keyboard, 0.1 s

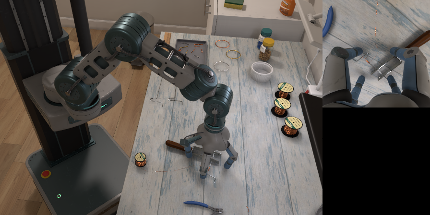R 158 844 613, 1 100 0, 34 0 94, 104, tips 0 -61 157, 62 0 158, 0 61 157, -62 0 158. Camera 869, 1 71 71, 100 -1 0

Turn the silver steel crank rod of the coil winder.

> f2 s2
